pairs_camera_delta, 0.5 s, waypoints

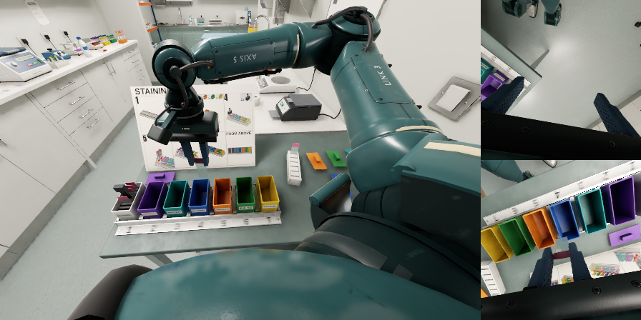R -103 0 398, 0 72 69, -100 -2 2, 25. L -358 136 134, 0 71 70, -82 40 -40, 110. Base. Head -34 45. Camera 468, 0 -71 -70

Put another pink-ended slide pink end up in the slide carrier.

R: position x=-186 y=+32 z=-47 rotation rx=+0.5 ry=-3.8 rz=-2.8 grip=-3 | L: position x=+0 y=+0 z=+0 rotation rx=+0.0 ry=+0.0 rz=+0.0 | base forward=+0 left=+0 turn_left=+0.0
